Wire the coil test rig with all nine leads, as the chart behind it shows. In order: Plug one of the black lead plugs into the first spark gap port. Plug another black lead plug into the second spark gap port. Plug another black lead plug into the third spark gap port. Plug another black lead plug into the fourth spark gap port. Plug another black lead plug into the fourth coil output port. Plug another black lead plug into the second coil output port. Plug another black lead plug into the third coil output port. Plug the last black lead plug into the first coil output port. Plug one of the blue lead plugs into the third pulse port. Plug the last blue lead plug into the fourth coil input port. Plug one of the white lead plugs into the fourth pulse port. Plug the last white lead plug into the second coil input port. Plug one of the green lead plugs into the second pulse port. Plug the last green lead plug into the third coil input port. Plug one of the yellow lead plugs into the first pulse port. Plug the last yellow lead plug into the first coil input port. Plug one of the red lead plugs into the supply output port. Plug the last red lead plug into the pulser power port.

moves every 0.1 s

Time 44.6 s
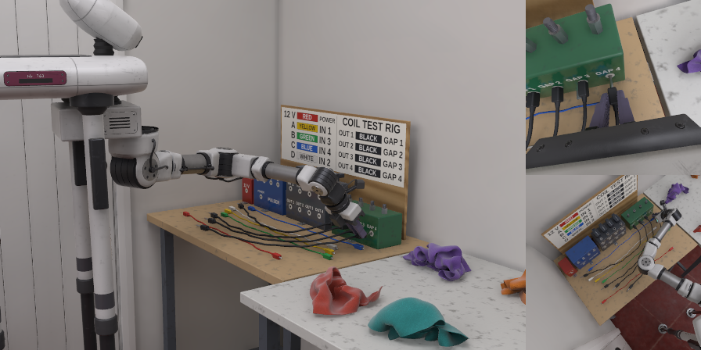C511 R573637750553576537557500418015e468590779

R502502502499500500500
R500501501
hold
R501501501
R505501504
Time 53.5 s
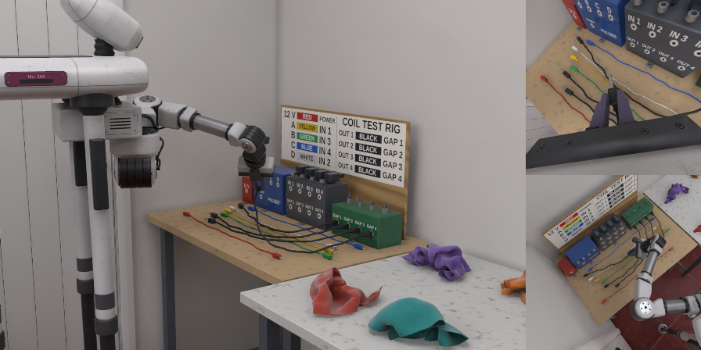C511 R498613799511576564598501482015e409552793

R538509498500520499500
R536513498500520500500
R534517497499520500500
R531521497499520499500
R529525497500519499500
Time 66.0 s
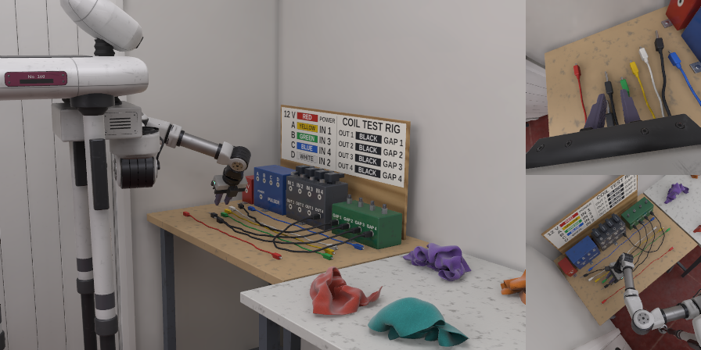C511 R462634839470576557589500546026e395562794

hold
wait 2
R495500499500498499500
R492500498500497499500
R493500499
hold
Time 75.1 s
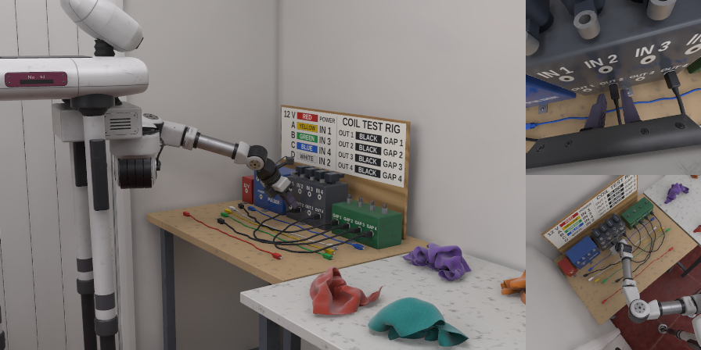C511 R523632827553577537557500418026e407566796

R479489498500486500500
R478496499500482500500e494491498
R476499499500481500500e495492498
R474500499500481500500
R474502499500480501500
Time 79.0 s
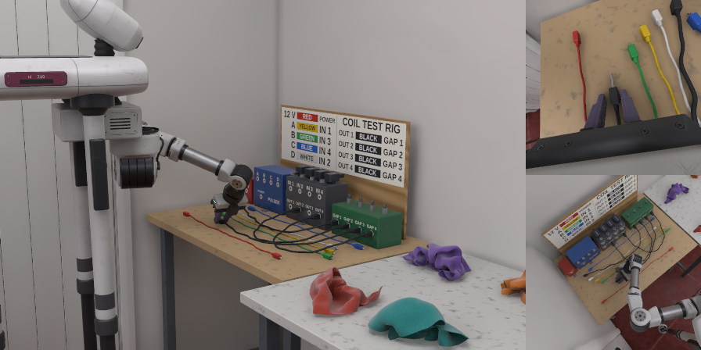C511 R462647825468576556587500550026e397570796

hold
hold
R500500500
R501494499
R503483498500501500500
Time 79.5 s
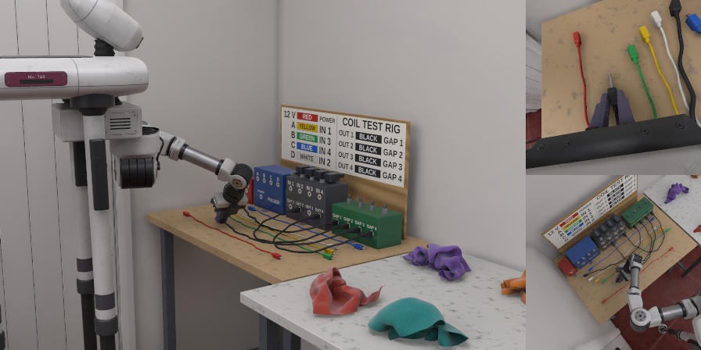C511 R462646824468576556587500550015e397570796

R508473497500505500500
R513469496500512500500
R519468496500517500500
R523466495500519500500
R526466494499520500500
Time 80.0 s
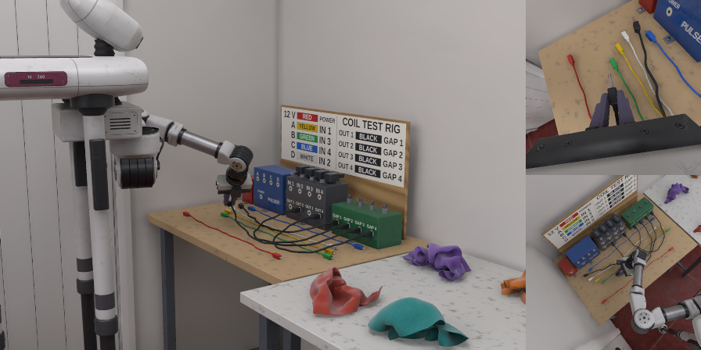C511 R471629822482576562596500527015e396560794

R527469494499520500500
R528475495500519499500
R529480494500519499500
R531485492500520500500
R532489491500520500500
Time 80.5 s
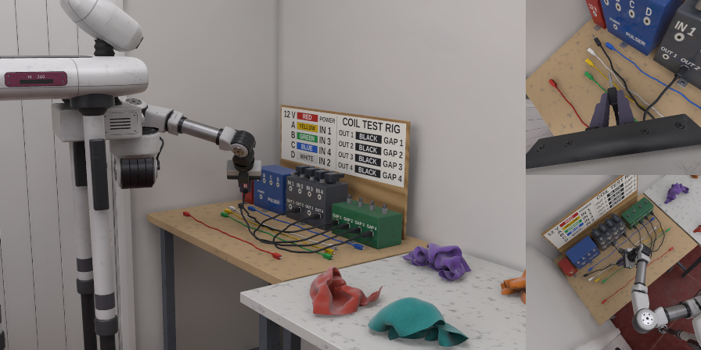C511 R486618819504576564600501492015e396553792

R533495491500520499500
R534499491500520499500
R535504491500520500500
R535508490500519500500
R533512490500519500500
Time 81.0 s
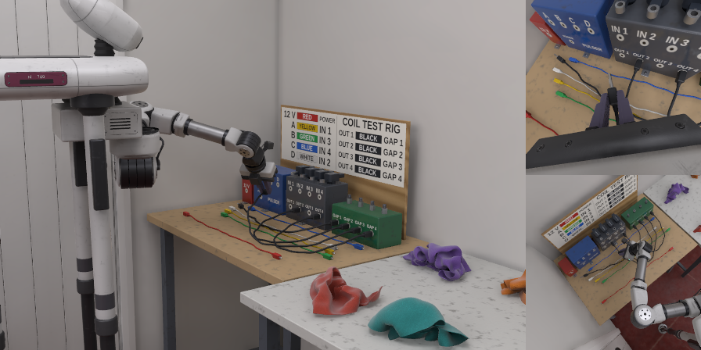C511 R503619814526576559591501459015e401556793

R532516490500520499500e509510504
R531520491500520499500
R531524491499520499500
R529526493499519500500
R526527496500519500500
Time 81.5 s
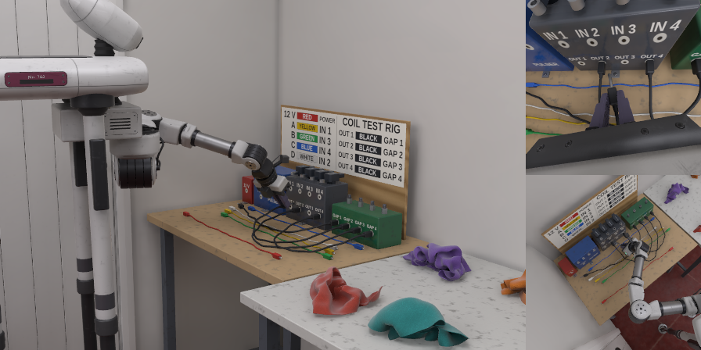C511 R519631810544577547572501431015e406563796

R522523500500518499500
R516520503500516499500
R510513503500512500500
R505506501
hold
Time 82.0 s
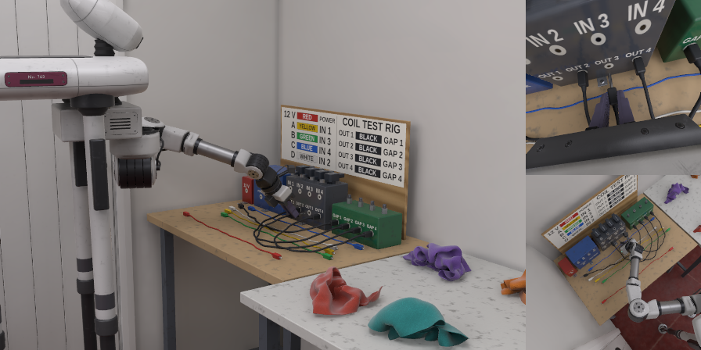C511 R525638811553576537556501417015e408569797

hold
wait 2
R504500503
R508500505499500500500
R510501505
R509500505
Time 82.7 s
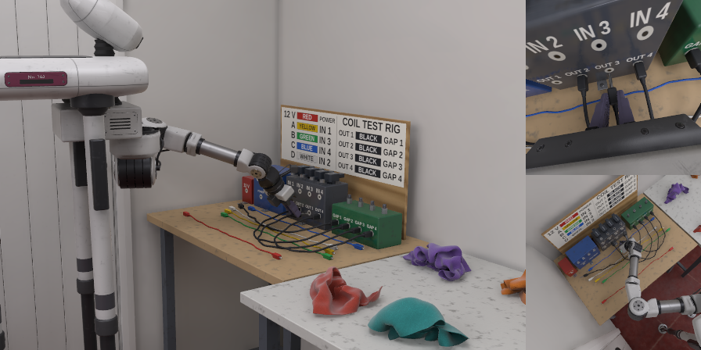C511 R527638812553577536557500418015e410569797

R508500505
R506500505
R504501504
hold
hold
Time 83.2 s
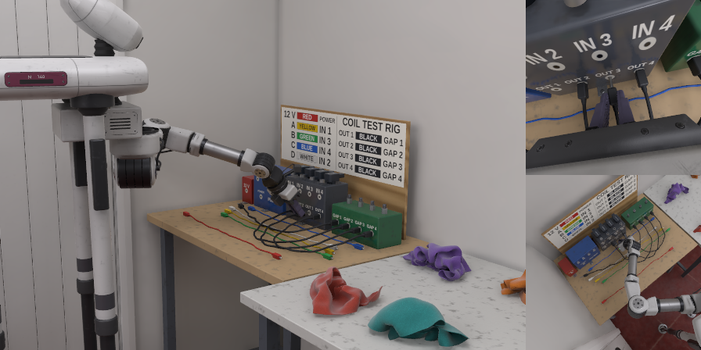C511 R530638814553576536556500417015e412570797

R505501504e506498500
R510501507e511499500
R512501509e512500500
R512501509e510502500
R512501509e509502500
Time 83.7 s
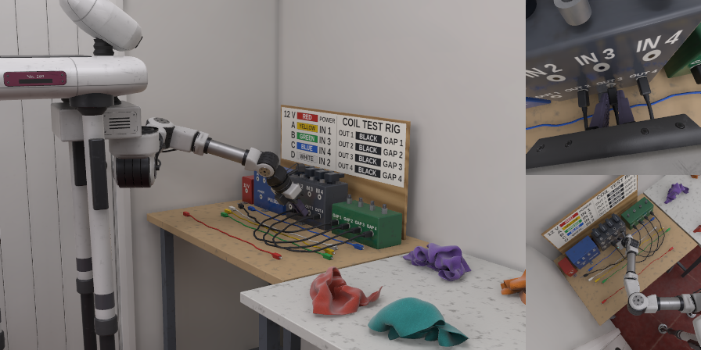C511 R534637816553577536556500417015e416569797

R511501508e509503500
Re505502500
hold
R502501502
R499501500
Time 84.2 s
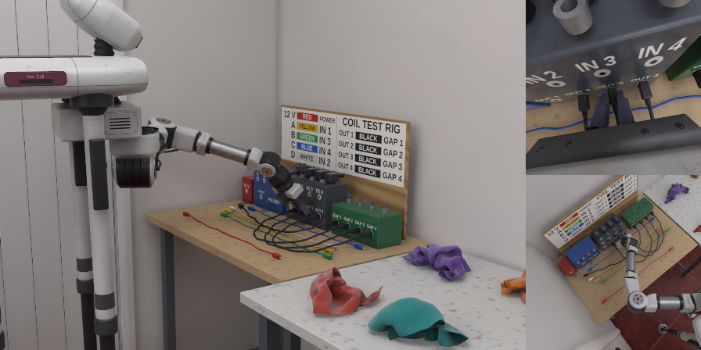C511 R535638817553577536557500418015e417570797

R498501499
hold
hold
R499501500500500500511
hold
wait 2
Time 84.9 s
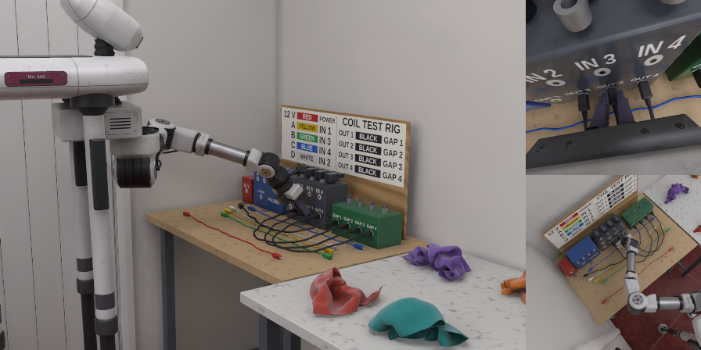C511 R534638817554576537556500417017e416570797

hold
hold
R499498499
R494488499
R488479501500499500500
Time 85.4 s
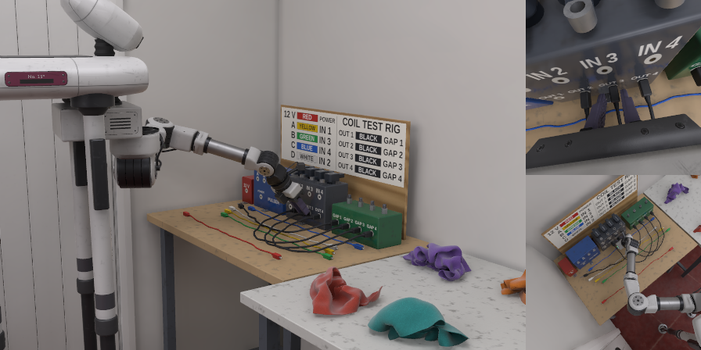C511 R533635817553576537557500417026e415569797

R482478509500493500500
R479484518500486501500
R478491524500482501500e494490498
R478495526500481500500e496491498
R476497528500480500500e496495499
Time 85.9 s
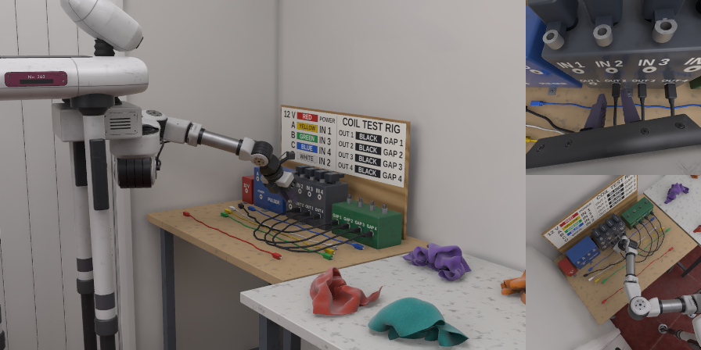C511 R522629827542576549576500435026e410563796

R475498529500480500500
R473499532500481500500
R472500533500481500500
R471500534500481500500
R472500531500481501500
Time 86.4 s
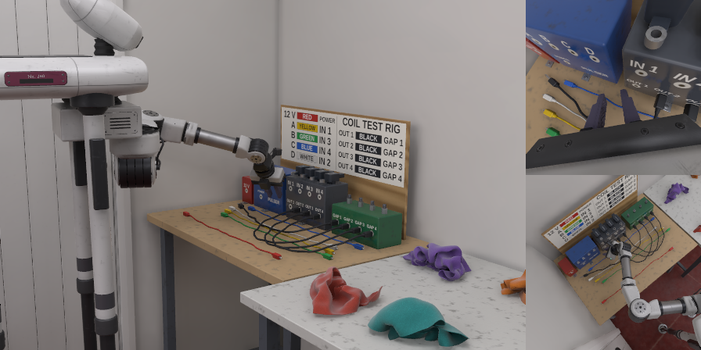C511 R507628843523577560593499464026e408563796

R472501531500481501500
R474501530501481500500
R474503529501481500500
R474503528500481500500
R474505528500480500500e508503501
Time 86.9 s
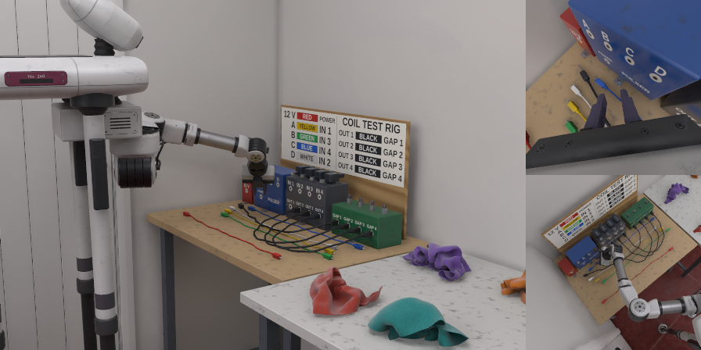C511 R494629858502577564600499497026e408565796

R474506528500480501500e510504501
R474508527500481501500e509506501
R475510526500482500500
R478510523501484500500
R482508518501487500500
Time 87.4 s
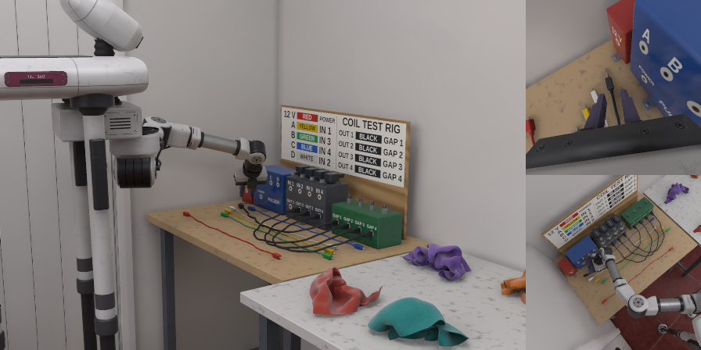C511 R481634871482577561596500529026e413569797

R490504510500492500500
hold
hold
hold
hold
R497509509501500501500
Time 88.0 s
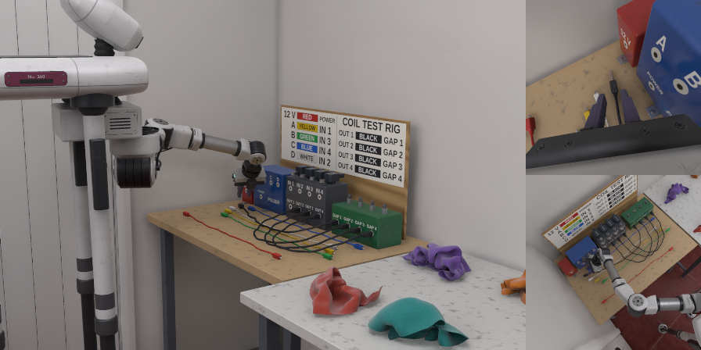C511 R480635872479577560594500533026e414570797

R494518516501499501500
R493523517
R496521513
R497518508
R498516505
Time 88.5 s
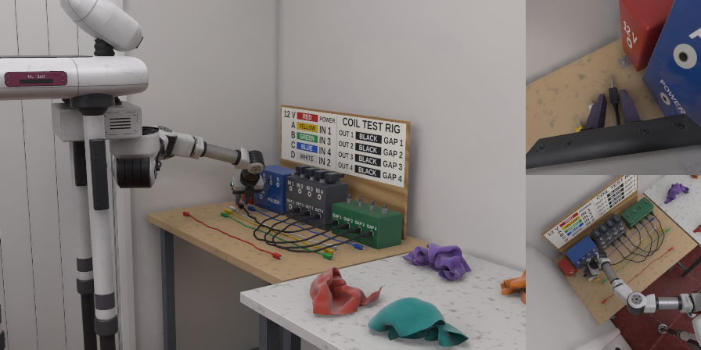C511 R477644879478577560594500534026e417577798

R499510502
R500504501
hold
hold
R500500500500500500474
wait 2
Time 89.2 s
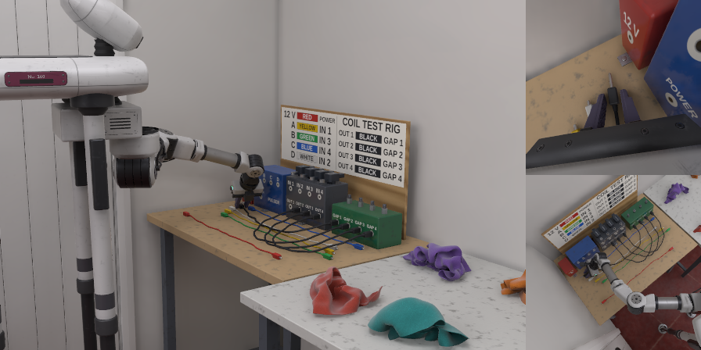C511 R477647880478577560594500534026e417578798

hold
hold
hold
R501494498
R502483495
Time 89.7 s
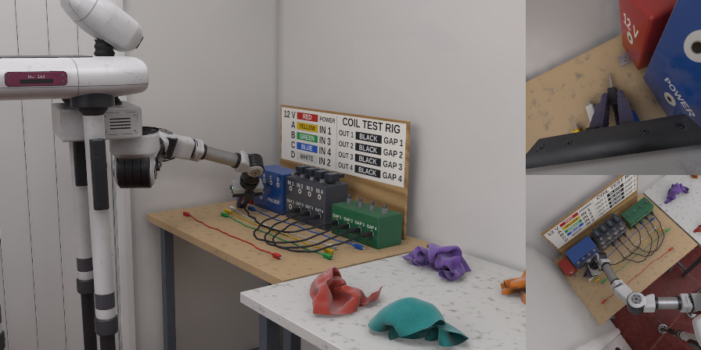C511 R477646879478577560594500534015e417578798

R504475491500504500500
R507473487500511500500
R511476482500516500500
R514478479500518500500
R515481476500519500500
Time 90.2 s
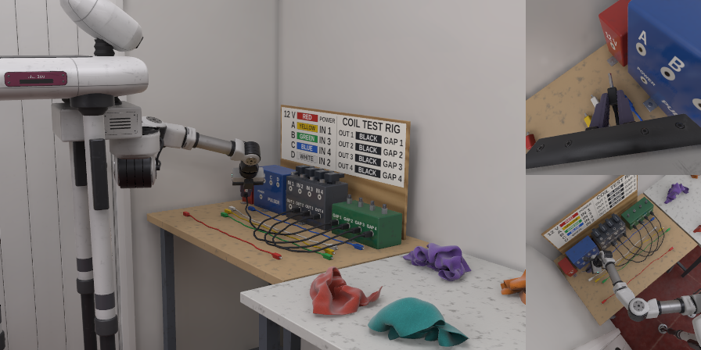C511 R482633871492576565599500512015e409568797

R515484475499520500500
R515488474499519500500
R516491473500519500500
R517495471500519500500
R517498469500519500500
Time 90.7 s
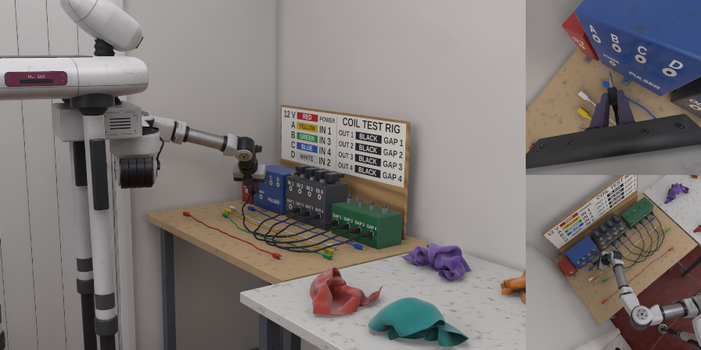C511 R490628857514576564597501478015e400563795

R517500469499519500500
R518501469499520500500
R517502469500520500500e490496497
R516504469500519500500
R516506471500519500500
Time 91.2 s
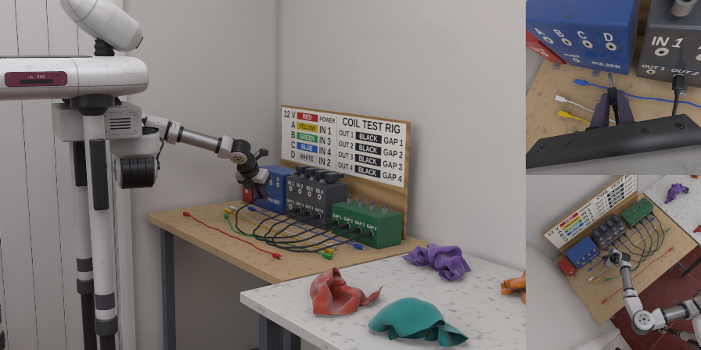C511 R499629841534576556584502446015e394561794

R517508472499519500500
R517511476499519500500
R516513483499519500500
R516516490500518500500
R514516498500516500500
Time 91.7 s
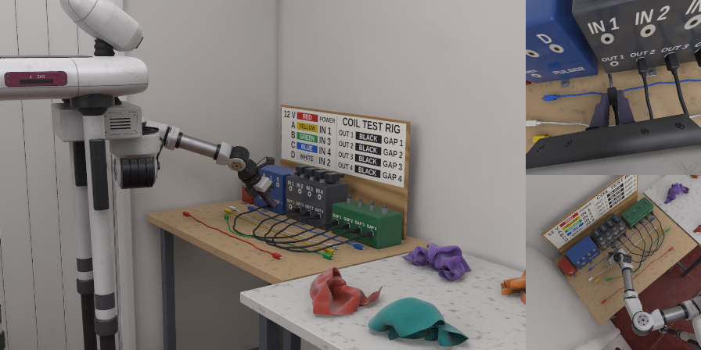C511 R508636832550576542562502422015e393565794

R510513501500511500500
R505506502500506499500
hold
hold
hold
hold
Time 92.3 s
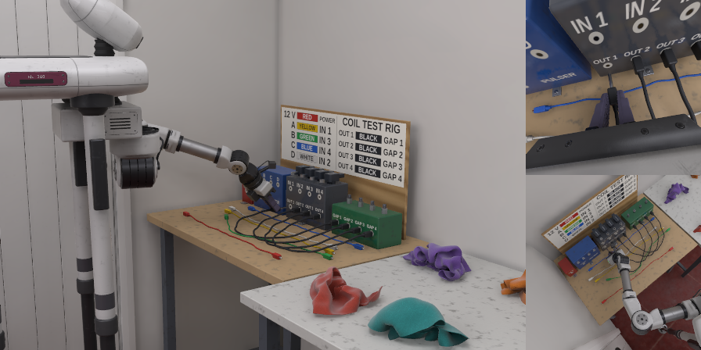C511 R510638833553576537556501417015e394567795

R504499502499499501500e508496501
R508498505498498501500e513496502
R510499506e513497502
R509500506
R507500506
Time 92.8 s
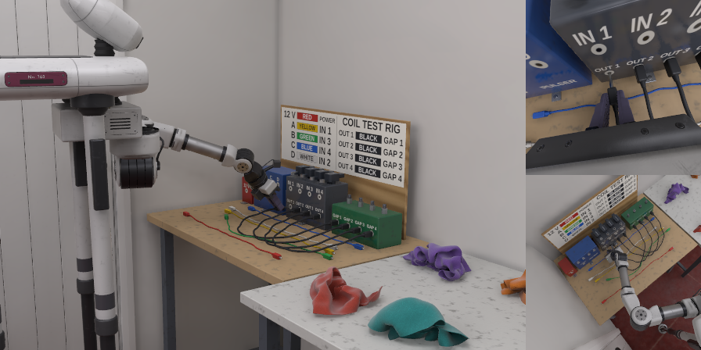C511 R513638835552577537557500418015e399566795

R507499504
R504500503
hold
hold
hold
R505500503
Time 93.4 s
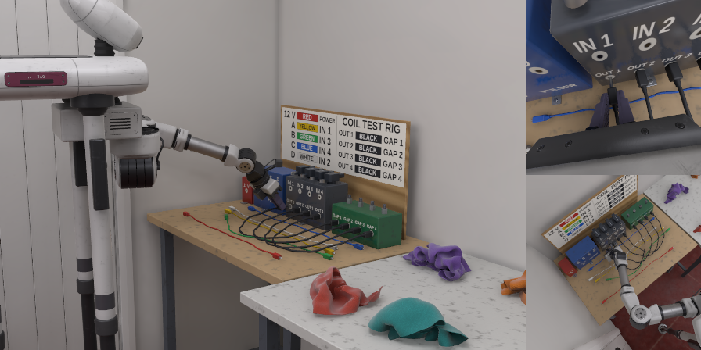C511 R515637836552577537557500418015e401566796

R510500507
R512501509
R512501509
R512501508
R513501509
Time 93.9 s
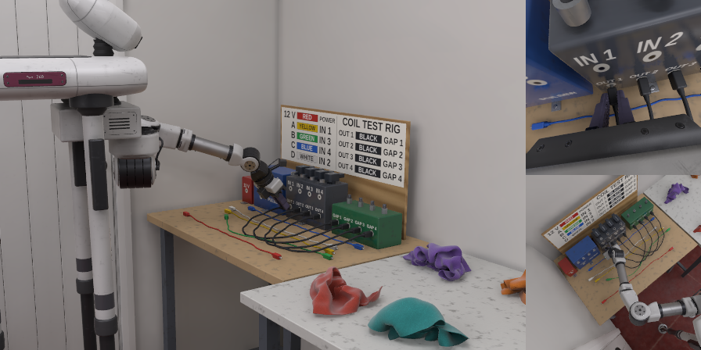C511 R519638839552577536557500418015e404567796

R511500507
R505500504
R502500502
R499500499
R498500499
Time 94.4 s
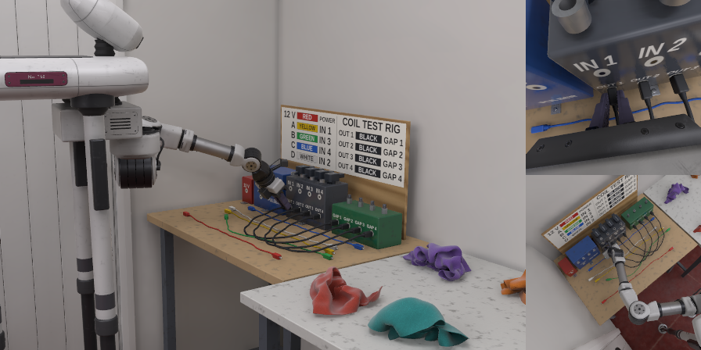C511 R519638839552577537557500418015e405568796

hold
hold
R499499499500500500511
hold
hold
hold
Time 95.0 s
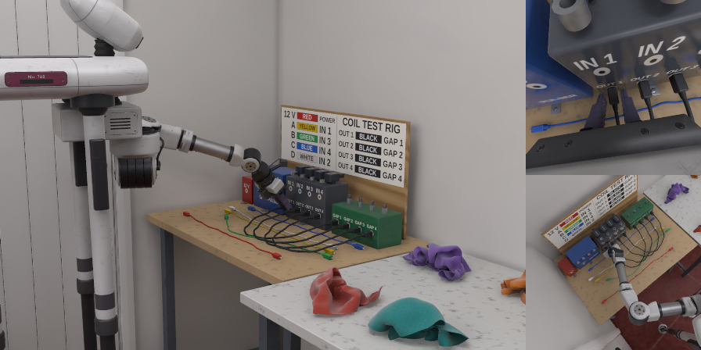C511 R519637839552577537557500418026e405568796

hold
R500501500
R497494499
R491483499
R486478502500496500500
R485485506500488500500
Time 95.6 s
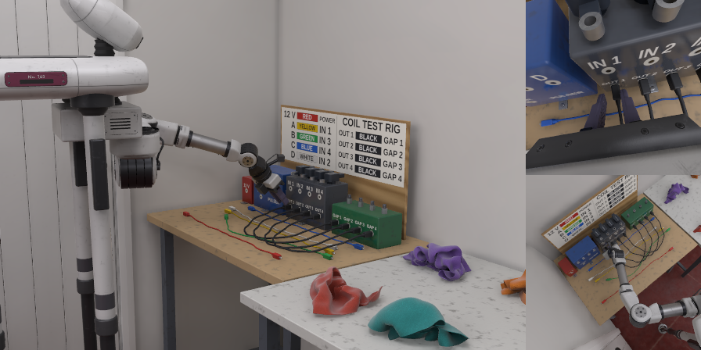C511 R516632839552577538559500419026e401564795

R486494511500482500500
R486500514500480500500
R484502517500480500500
R483502518501480501500
R482503518501479501500
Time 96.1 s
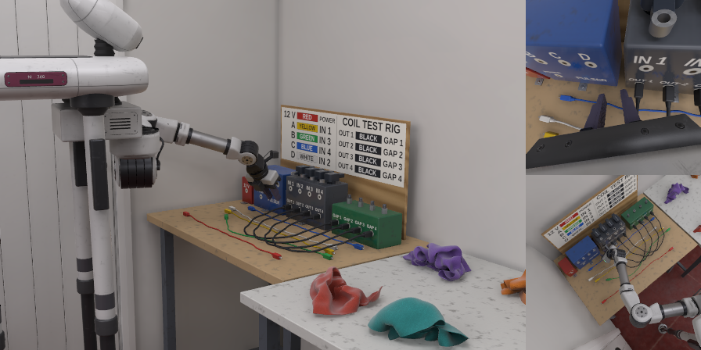C511 R508631846536577553582500443026e402563795

R482503518500479500500e509499501
R482503518500480500500e509499501
R482502518501480500500e510499501
R483503516501480500500
R482503516500479500500
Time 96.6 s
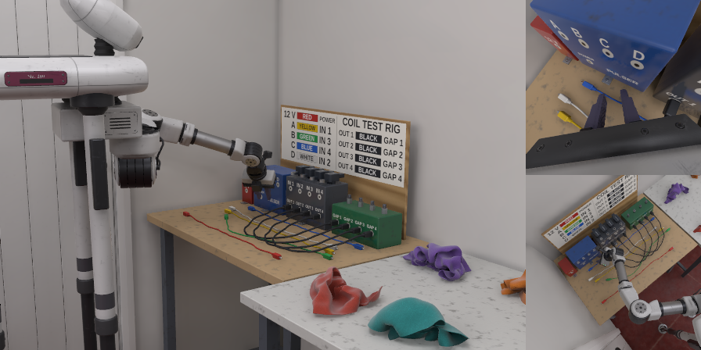C511 R499633855516576563597500476026e407563796

R482503516500480501500
R482503516500480501500
R483503515500481500500
R484503513500483500500
R488502510500488500500
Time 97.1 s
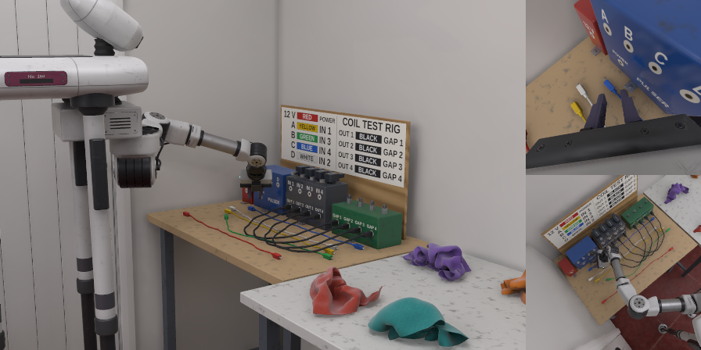C511 R490634863494577564600500510026e412565796

R494500505500494500500
hold
hold
hold
hold
R499510509501499501505
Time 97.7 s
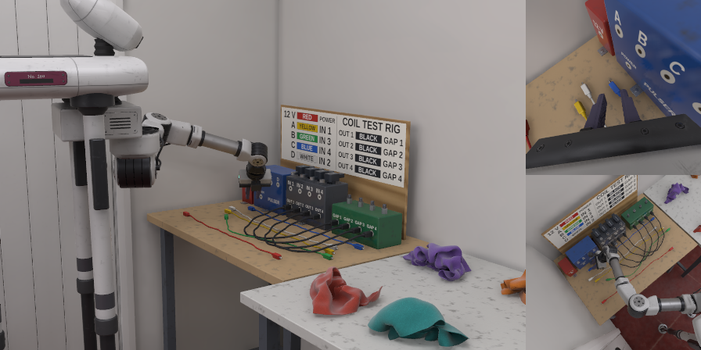C511 R488634864490577563599500515026e413566797

R497519518
R497524519
R497521514
R499519508
R500517505
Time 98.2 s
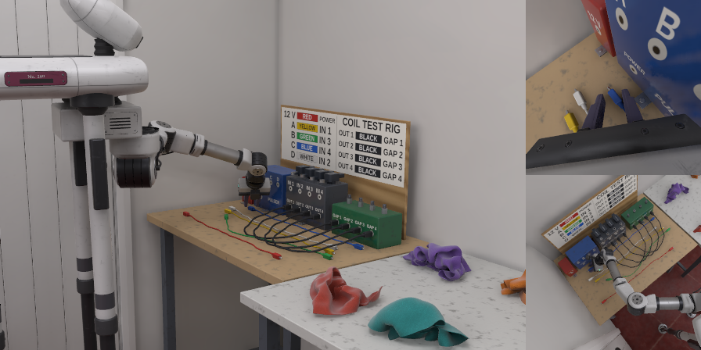C511 R487644871489576564599501516031e416573797

R500511503
hold
hold
R499500500500500500469
hold
hold
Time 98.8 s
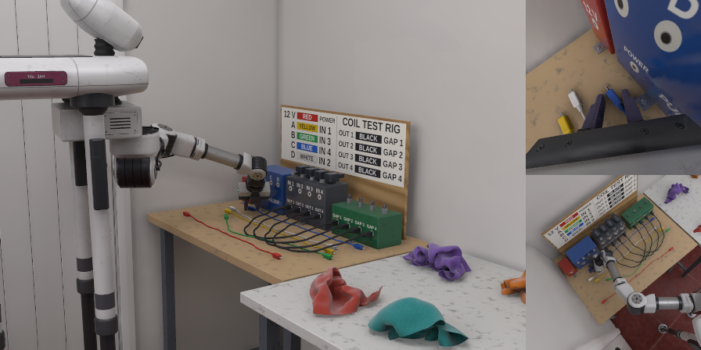C511 R487647872489576564599501516031e417574798

hold
hold
hold
R500498500
R499488500
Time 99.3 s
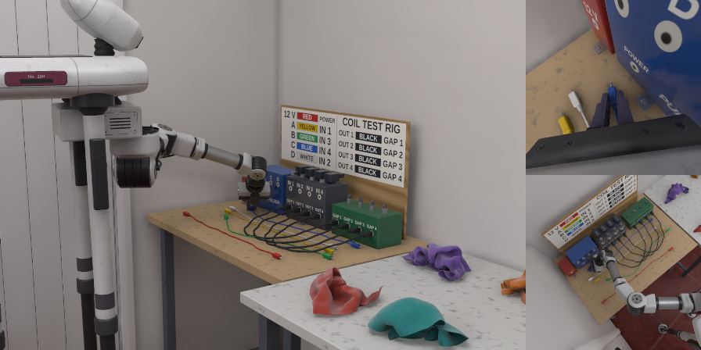C511 R487647872489576564599501516013e417574798

R496475499500501499500
R490462496500505499500
R484455492500509500500
R478451490500510500500
R476451489500511500500
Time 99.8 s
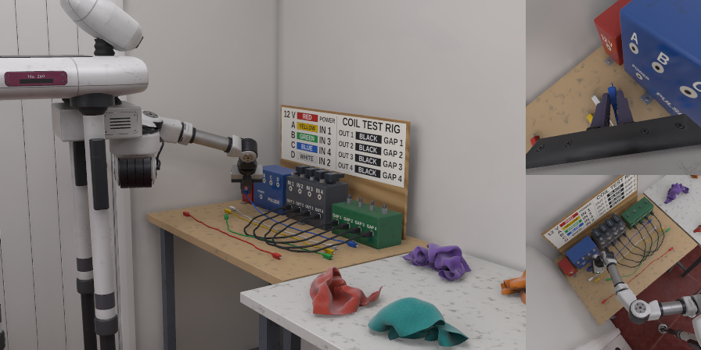C511 R481628869496576565600500506013e404562795

R475452490499511500500
R475453491499512501500e459478484
R475452493500512500500e459486484
R476451495500512500500e460496485
R476450497500512500500e464500486
